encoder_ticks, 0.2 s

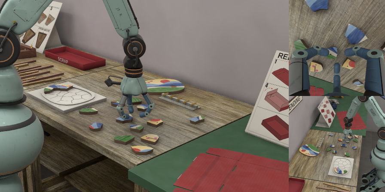R joints 25 29 122 9 23 -39, 350 -174 45, -1 1 -100, 100 9 -1, 43, tips 0 -30 133, 26 14 133, -25 15 133. Torso joints 277. Base. Camera -548 -1307 660, 60 72 -35, 77 -64 1
2333,2378,3435,2153,2308,1608,43,0,-30,133,26,14,133,-25,15,133,277,0,0,2048

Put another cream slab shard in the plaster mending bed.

2360,2412,3413,2158,2291,1564,43,0,-29,133,26,14,133,-25,15,133,277,0,0,2048
